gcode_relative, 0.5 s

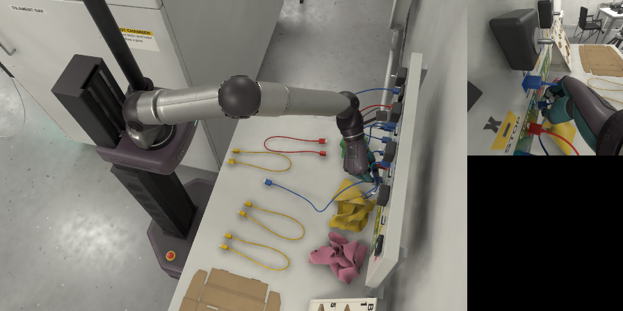R 732 48 214, 63 -3 -78, -12 -99 -6, 1, tips 9 39 123, 18 63 127, 7 45 63, -10 43 56, -22 42 51. Base. Camera 635 -531 1276, -27 45 -85, 94 30 -14

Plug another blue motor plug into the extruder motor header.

G91 G1 X-4.8 Y-1.2 Z-0.5 A-0.2 B0.3 C1.0 S0.0
M100 (index) 0.6 -1.1 -1.2
